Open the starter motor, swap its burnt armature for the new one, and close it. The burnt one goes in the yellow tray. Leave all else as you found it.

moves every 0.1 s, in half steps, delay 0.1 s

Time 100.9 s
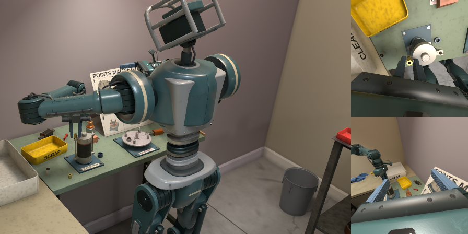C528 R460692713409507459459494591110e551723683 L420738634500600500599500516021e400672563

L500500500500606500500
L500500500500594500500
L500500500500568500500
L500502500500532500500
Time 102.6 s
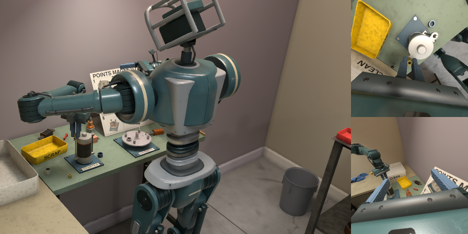C528 R460692713409507459459495591110e551723683 L420738634500600500598500479013e399671563

L500500500500388500500
L500500500500388500500e500502500
L500500500500390500500
L500500500500388500500
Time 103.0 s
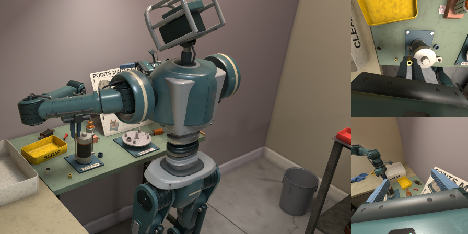C528 R460692713409507459459495591110e551723683 L420738634500600500581500559013e400673562

L500500500500388500500
L500500500500388500500
L500500500500388500500
L500500500500388500500e501502498
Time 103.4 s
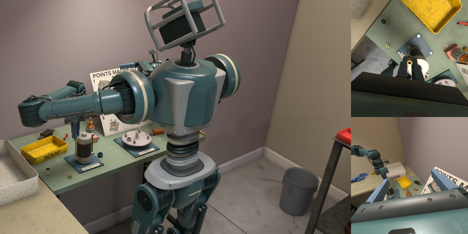C528 R460692713409507459459495591110e551723683 L420738634500600500511500599013e400675562

L500500500500394500500
L500500500500404500500
L500500500500432500500
L500500500500468500500
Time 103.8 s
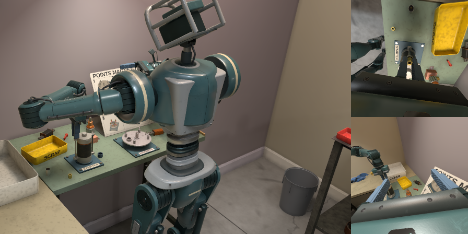C528 R460692713409507459459495591110e551723683 L420738634500600500438500578013e401676562

hold
hold
L500496500
L500494500
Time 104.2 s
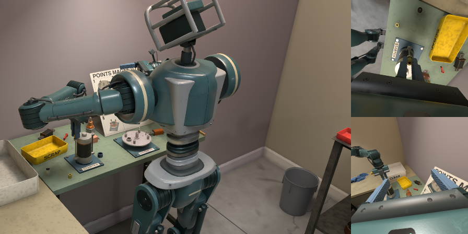C528 R460692713409507459459495591110e551723683 L420738634499600500427500569013e401676562

L500494500
hold
hold
hold
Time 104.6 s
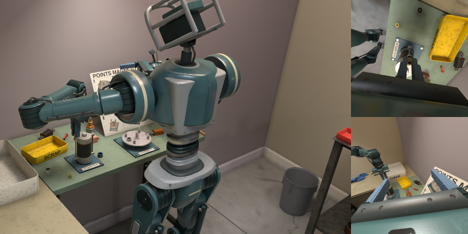C528 R460692713409507459459495591110e551723683 L420737634500600500427500569013e401676562

L498488499
L497476497
L495474487500504500500
L492486474500508500500
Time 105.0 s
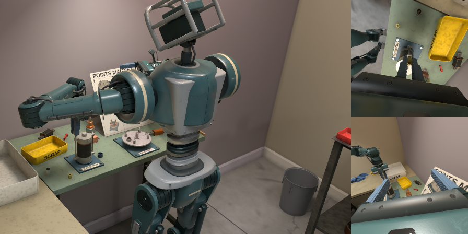C528 R460692713409507459459495591110e551723683 L419733633499600500428499569013e400675561

L486518458501510498500
L481550447499514497500
L478570439500518500500
L476580432499518502500
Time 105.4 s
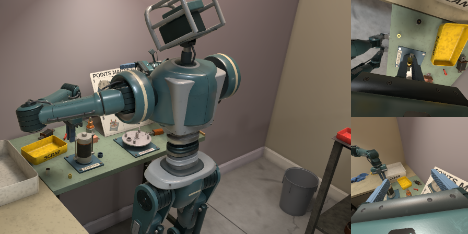C528 R460692713409507459459495591110e551723683 L416739624501600500435500576013e402673552

L476582429500518500500
L475582431500520500500
L475580431500520500500
L478576437500516500500
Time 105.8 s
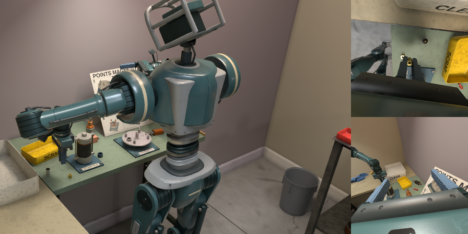C528 R460692713409507459459495591110e551723683 L411757608500600500446500584013e405673541

L486566458502510501500
L493554481502506501500
L498538495
L500524500e496508514
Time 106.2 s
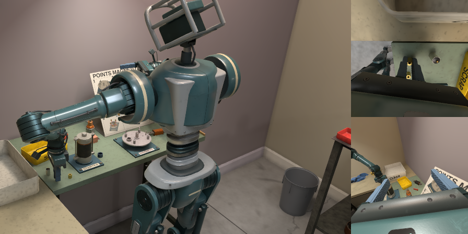C528 R460692713409507459459495591110e551723683 L408771601500600500453500588013e407674538

L500512500
hold
hold
L500506500500500500510
hold
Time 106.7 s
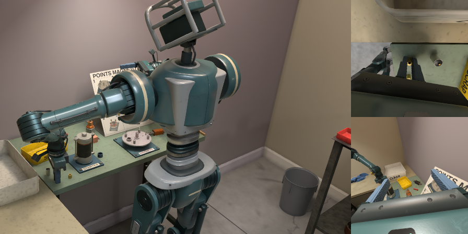C528 R460692713409507459459494591110e551723683 L408772601500600500453500588013e407675539

hold
L501500503
hold
hold
hold
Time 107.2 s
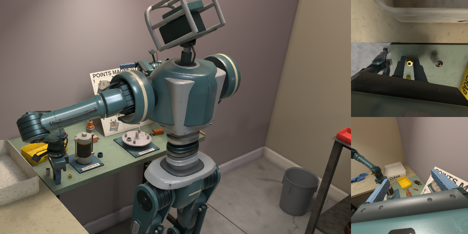C528 R460692713409507459459495591110e551723683 L408773601500600500453500588023e407675539

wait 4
R496498500504500500500
R487494499513500500500
R478488499522502499500
R471484500531504499500e495482524
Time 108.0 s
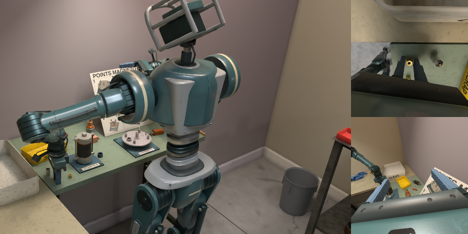C528 R459692713409509460459490591110e550722684 L408773601500600500453500588023e407675539

R467480500541504497500e497476534
R462474502549504499500e493470539
R457468502560504499500e490464541
R454462503570504501500e490458546 L499500502
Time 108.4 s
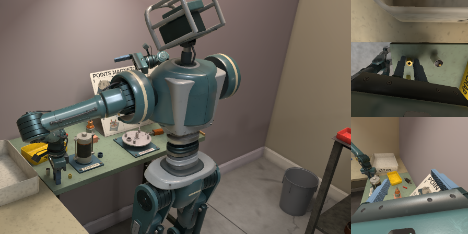C528 R451687713408521467461465585110e549717690 L408773601500600500453500588023e407675539

R454456503578504503500e491452549
R455450506584504504500e490444550
R457444507592502505500e493438549
R463436505599500506500e497432549
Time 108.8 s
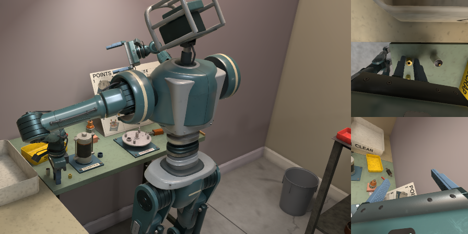C528 R441678714407534486464423553110e547707701 L408773601500600500453500588023e407675539

R466430502605500507500e500426548
R472426498610498509500e506426545
R479422493613496508500e509420542
R484422486616496507500e515418538
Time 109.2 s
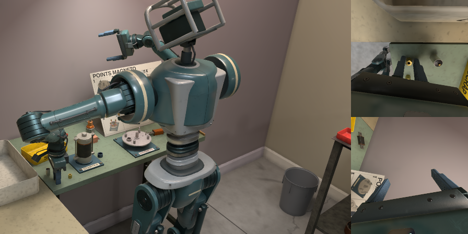C528 R434663715405530512468407481110e546691711 L408773601500600500453500588023e407675539

R490426480618494506500e518414533
R497434472617492504500e527416528
R504444469616490501500e527414522
R510458465615490500500e533418515
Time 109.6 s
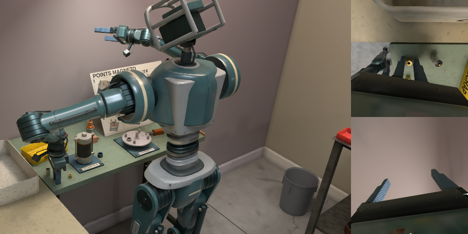C528 R431647711403508525474456414110e550672718 L408773601500600500453500588023e407675539

R515470463612490497500e537422511
R519484463605490496500e541426506
R524498467602488494500e541432501 Le500504500
R526508472595490491500e543438498
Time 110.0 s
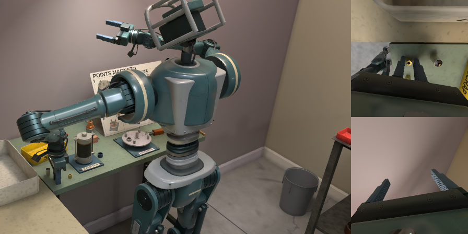C528 R434640703402491516482537409110e558655721 L408773601500600500453500588023e407676539

R530516479588490490500e540444494 L500502500500500500500
R532528484580490489500e539454492
R533528491573490490500e540456490
R531530495564492490500e538460489 L500500500
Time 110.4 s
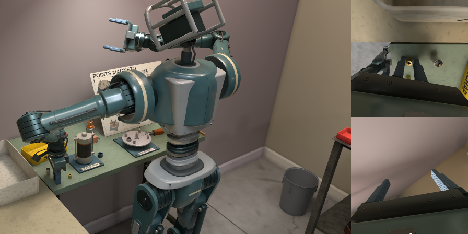C528 R441643698400492502492588452110e567643720 L408773601500600500453500588023e407675539

R530532496556492488500e534468489
R529530498549492490500e529476489
R527526504541494493500e527480490
R521522503532496493500
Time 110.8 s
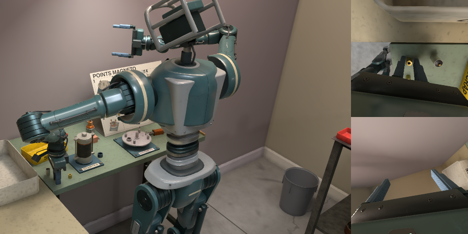C528 R448650697400501494502600495110e575636717 L408773601500600500453500588023e407675539

R516518503523496493500
R511512501515496496500
R506506501508498497500
R502504501503500499500
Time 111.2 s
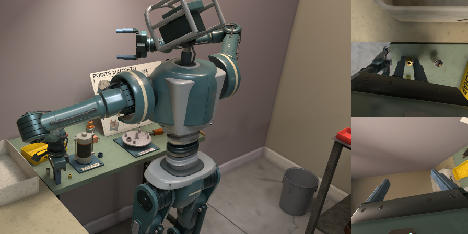C528 R451653698401507492506599514110e578634716 L408773601500600500453500588023e407675539

hold
hold
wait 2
R496504494503498499500
R490516480507490494500
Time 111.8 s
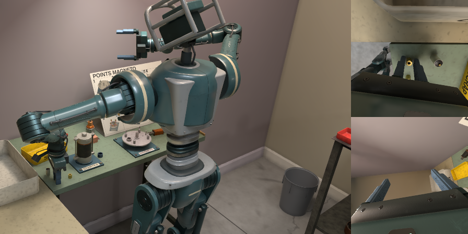C528 R452654698401507492506599515110e579634716 L408773601500600500453500588023e407675539

R478532461512482488500
R471550445518474484500
R467568428524464480500
R466590416530458474500
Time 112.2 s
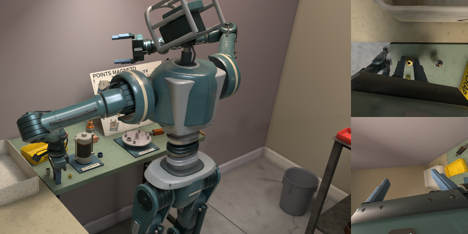C528 R448660690403516481511596525110e572634717 L408773601500600500453500588023e407675539

R470608409536454470500e411510503
R475622407542452467500e400524498
R482628415545452466500e396534491
R486632421548454467500e391542483
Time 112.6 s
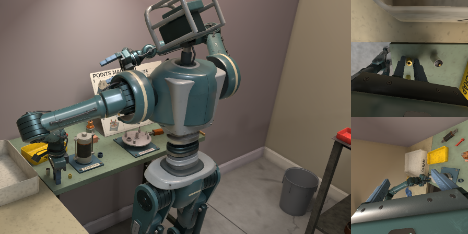C528 R441683670421544458517583554110e553638718 L408773601500600500453500588023e407676539

R489628429551456471500e391552474
R487620439552462473500e393556464
R481606450552468478500e401560456
R477588459550476483500e411560450
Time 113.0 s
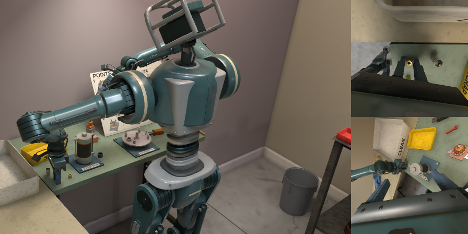C528 R438711654449576459510553584110e529649712 L408773601500600500453500588023e407675539

R476572462548482487500e420556443 Le499500502
R476554467544488492500e430552441
R474538470537492497500e446546446
R476526476529496500500e456540451
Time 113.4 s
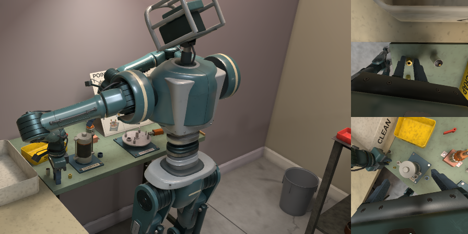C528 R433727646463591482500520598110e511661701 L408773601500600500453500588023e407675540

R481516480524498500500e469526462
R487508485517500501500e477518469
R493502490508500502500e488512483
R497500497
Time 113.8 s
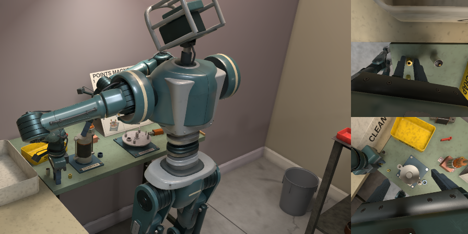C528 R428731641463593498498501600110e504668692 L408773601500600500453500588023e407675539

hold
R500500500500500500500
hold
R500500500500500500460
R500502500500500500460
R500504500500500500460
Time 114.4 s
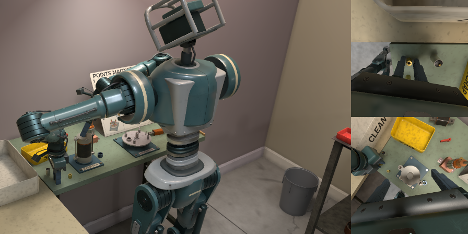C528 R428731641463593499498500600110e503668691 L408773601500600500453500588023e407675539

R500504500
R500504500
R500506500
R500506500500500500460
